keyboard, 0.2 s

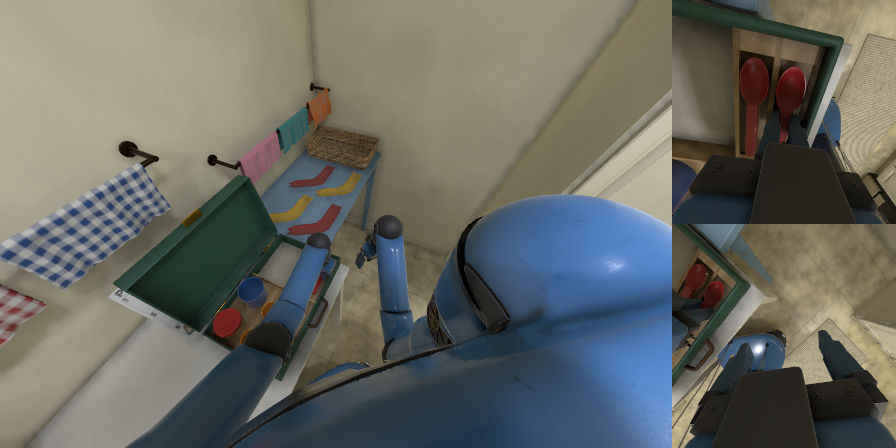R 127 707 416, -8 99 15, 87 0 49, 94. L -55 811 397, 0 100 0, 91 0 -42, 15. Base. Head -29 51. Camera 865, 0 78 63, 100 0 0

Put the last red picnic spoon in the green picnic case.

L> z15
